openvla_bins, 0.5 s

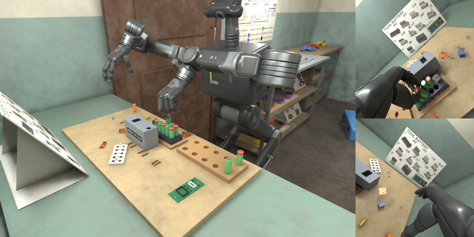R -251 -181 978, 1 90 43, -74 30 -61, 96, tips 15 -12 123, 21 106 124, 4 106 125, -13 107 122, -28 104 102. L -36 -17 839, -1 91 42, 82 -23 52, 9, tips 14 -33 124, 25 -58 126, 6 -55 125, -10 -43 56, -22 -42 51. Base. Camera 468, -1 -90 -43

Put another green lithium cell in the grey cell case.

128 128 128 128 128 128 255 128 128 128 128 128 128 128 128 128 128 128 128 128 128 128 128 136 131 128 127 129 0 129 128 128 128 128 128 128 128 128 128 128 128 128 128 128 128 128 128
